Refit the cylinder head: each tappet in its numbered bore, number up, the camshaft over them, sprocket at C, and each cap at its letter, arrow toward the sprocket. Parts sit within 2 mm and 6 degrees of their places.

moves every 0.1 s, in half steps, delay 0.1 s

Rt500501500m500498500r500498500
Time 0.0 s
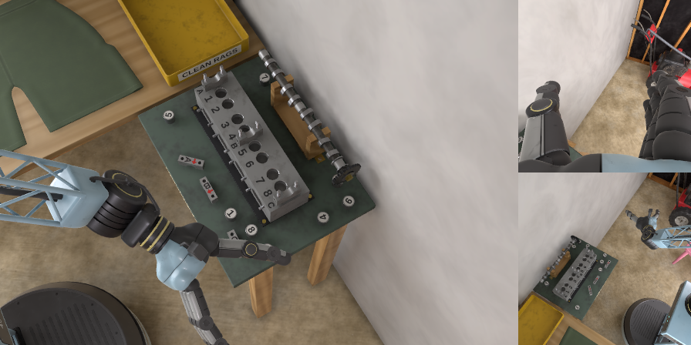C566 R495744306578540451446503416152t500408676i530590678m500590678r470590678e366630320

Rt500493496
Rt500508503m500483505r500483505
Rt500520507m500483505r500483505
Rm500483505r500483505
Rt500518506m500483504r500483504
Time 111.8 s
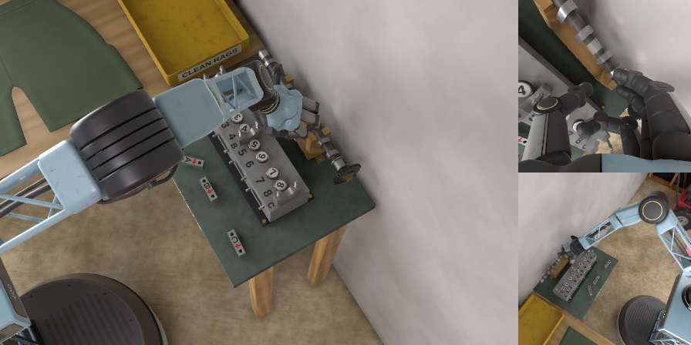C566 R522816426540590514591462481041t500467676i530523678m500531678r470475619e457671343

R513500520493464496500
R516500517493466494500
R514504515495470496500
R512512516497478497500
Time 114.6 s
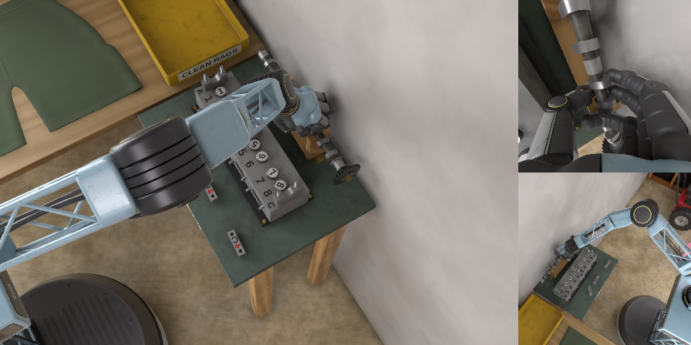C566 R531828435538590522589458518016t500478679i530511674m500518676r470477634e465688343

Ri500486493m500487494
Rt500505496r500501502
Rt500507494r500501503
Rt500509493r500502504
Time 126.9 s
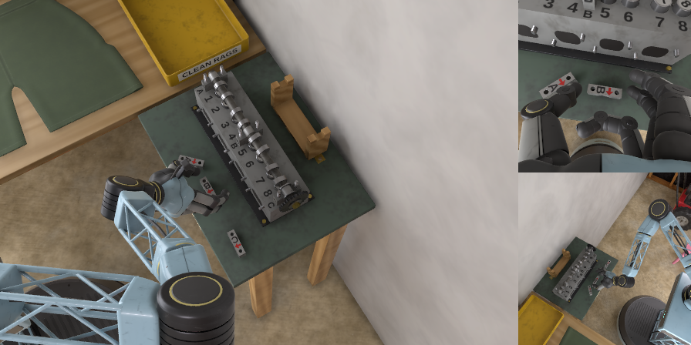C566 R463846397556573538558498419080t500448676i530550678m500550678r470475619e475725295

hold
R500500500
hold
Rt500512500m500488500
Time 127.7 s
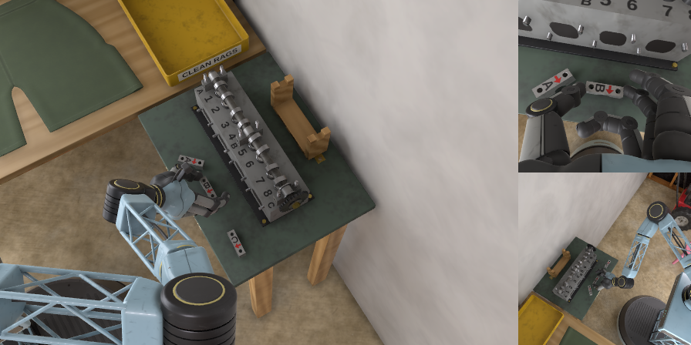C566 R463848398556573539558498419061t500457676i530550678m500542679r470475619e476726295

Rt500509500m500490500
Rt500511499m500487499
Rt500512498m500486498
Rt500513497m500484497
Rt500514497
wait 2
R501470502500498500500
R505442504500492500500e493438483
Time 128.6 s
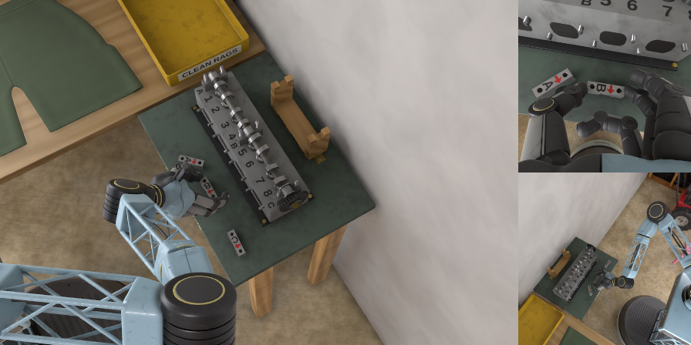C566 R463846398556573539558498419060t500459676i530550678m500542679r470475619e475724295

R514428510500478500500e484412470
R520434516500468500500
R527444521500462500500
R527456523500460500500
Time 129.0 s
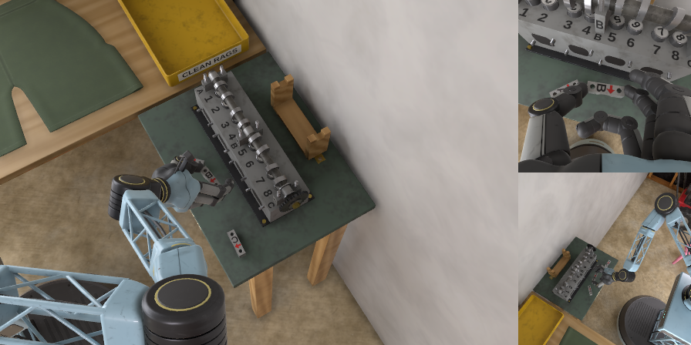C566 R467833401548573549573498432060t500459676i530550678m500543679r470474619e472705289

R529462521501460502500
R527464521501460502500
R529462521500460500500
R527464521500460500500
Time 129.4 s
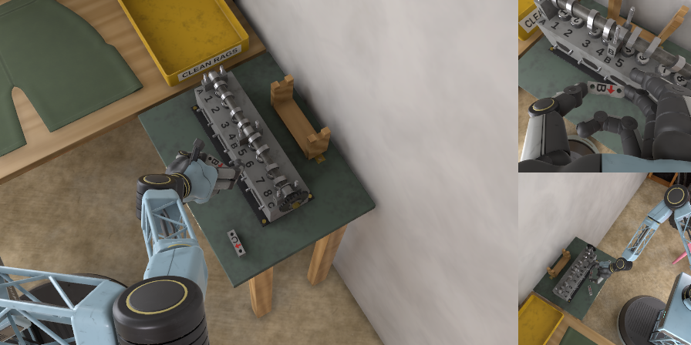C566 R472825406532573560589498455060t500459676i530550678m500543679r470474619e466690286

R527464521500460500500
R529464521502460501500
R529462523502460501500
R529464523499460502500
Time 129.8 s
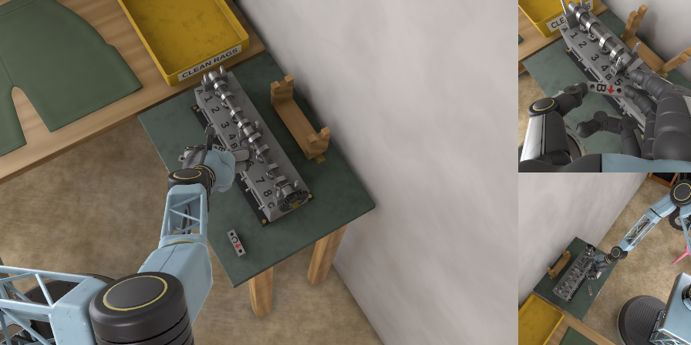C566 R478817411513573567598498483060t500460676i530550678m500543679r470474619e463682285

R529464523499462502500
R529464523500462500500
R529464523500460500500
R529464523500460500500
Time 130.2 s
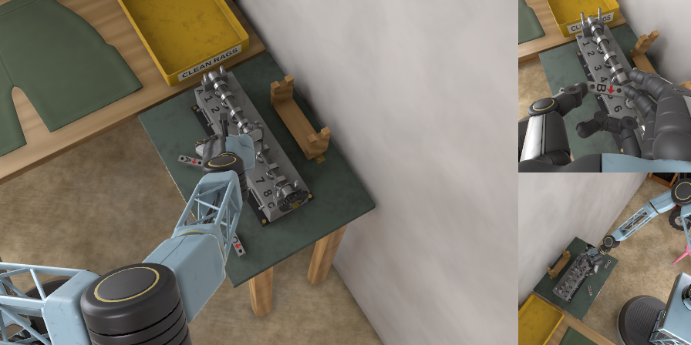C566 R483810416494573568599498511060t500460676i530550678m500543679r470474619e462679288

R528464525500462500500
R528464525500462500500
R528466525502462501500
R526474526501462502500
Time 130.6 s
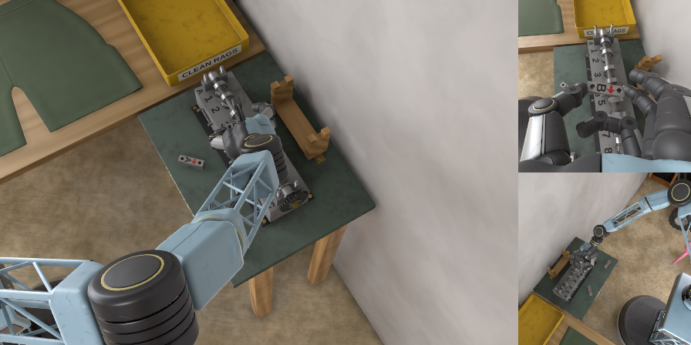C566 R488802421475573564592498539060t500460676i530550678m500543679r470474619e465682293

R526496524499464502500
R522516523500468500500
R514534515500480500500
R505540504500492500500
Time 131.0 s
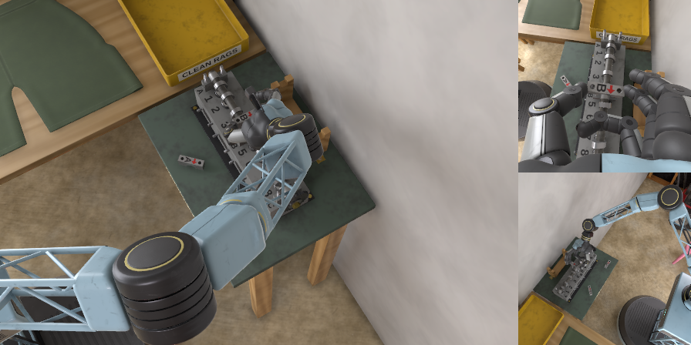C566 R493804425461573556581499558060t500460676i530550678m500543679r470474619e470692301

R500528500
hold
R500500500
hold
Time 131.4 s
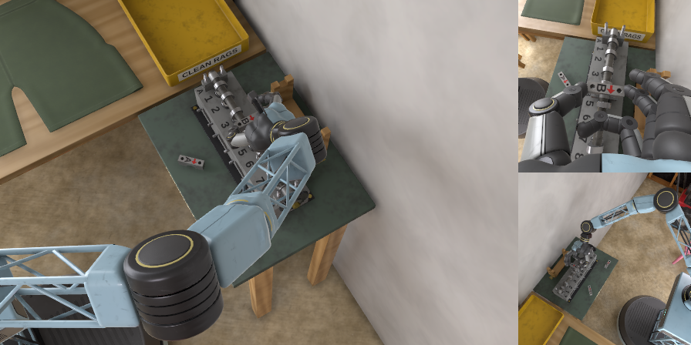C566 R493808425461573556581499559060t500460676i530550678m500543679r470474619e471695302

hold
R500504500
R500508500
R500510500
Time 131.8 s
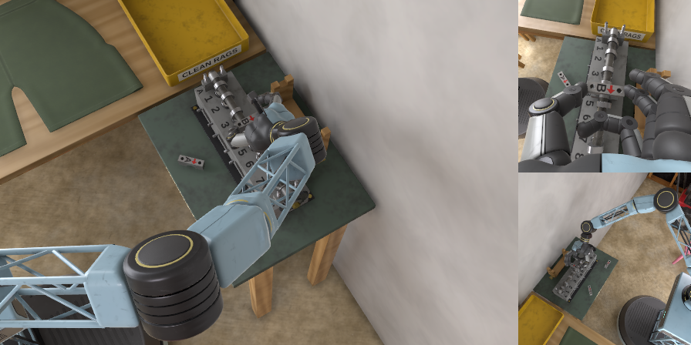C566 R493809425461573556581499558060t500460676i530550678m500543679r470474619e471694302

R500510500
R500510500
R500510500
R500510500
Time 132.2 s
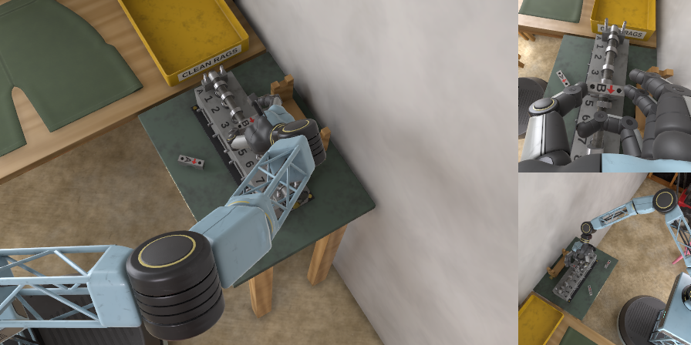C566 R493811425461573556581499558060t500460676i530550678m500543679r470474619e471696303

R500510500
R500510500
R500510500
R500510500
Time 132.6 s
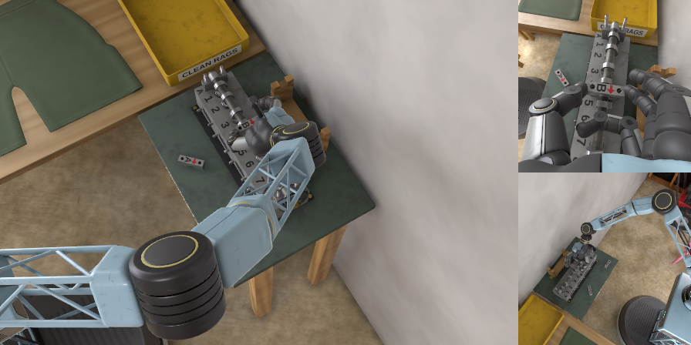C566 R493813425461573556581499558060t500460676i530550678m500543679r470474619e472698303

R498510499
R498510499
R500510500
R500510500
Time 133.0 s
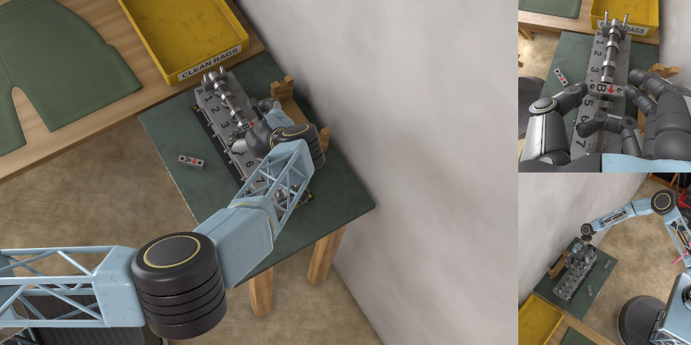C566 R493815425461573556581499558060t500460676i530550678m500543679r470474619e472699303

R500510500
R500510500
R500510500
hold
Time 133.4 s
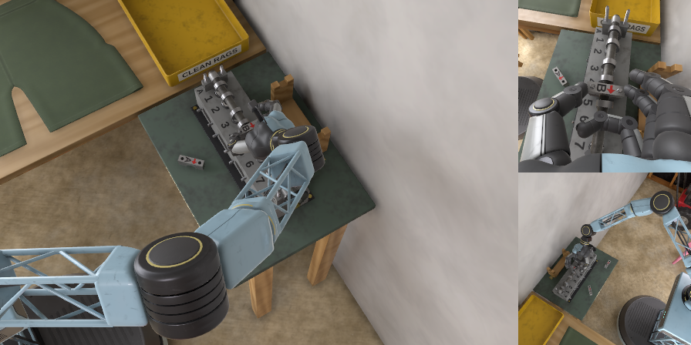C566 R493818425461573556581499558060t500460676i530550678m500543679r470474619e473701304

hold
hold
hold
Rt500482499m500510500
Rt500476499m500514500
